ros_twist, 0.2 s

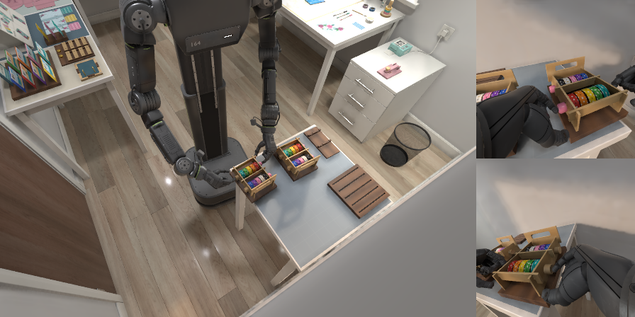R 418 -64 42, -15 85 -51, 99 17 0, 21, tips 12 16 104, 14 61 106, 6 36 62, -8 34 56, -18 33 50. L 387 88 42, 11 -55 -83, -98 -19 0, 20, tips 13 -16 104, 13 -62 106, 5 -36 62, -8 -34 56, -18 -33 50. Base. Camera 903 -245 986, -49 22 -84, 39 92 1

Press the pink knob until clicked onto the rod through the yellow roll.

right_twist: {linear: {x: 0.005, y: -0.024, z: -0.004}, angular: {x: 0.04, y: 0.03, z: 0.11}}
right_gripper: {position: 0.019}
right_thumb: {thumb_x: 0.000, thumb_y: 0.000, thumb_z: 0.000}
right_index: {index_x: 0.000, index_y: 0.000, index_z: 0.000}
right_middle: {middle_x: 0.000, middle_y: 0.000, middle_z: 0.000}
right_ring: {ring_x: 0.000, ring_y: 0.000, ring_z: 0.000}
right_little: {little_x: 0.000, little_y: 0.000, little_z: 0.000}
left_twist: {linear: {x: 0.035, y: 0.031, z: 0.003}, angular: {x: -0.07, y: 0.00, z: -0.06}}
left_gripper: {position: 0.007}
left_thumb: {thumb_x: 0.005, thumb_y: -0.043, thumb_z: -0.010}
left_index: {index_x: 0.010, index_y: 0.057, index_z: -0.013}
left_middle: {middle_x: 0.000, middle_y: 0.000, middle_z: -0.006}
left_ring: {ring_x: 0.000, ring_y: 0.000, ring_z: -0.007}
left_little: {little_x: -0.001, little_y: 0.000, little_z: -0.005}
cmd_vel: {linear: {x: 0.000, y: 0.000}, angular: {z: 0.00}}
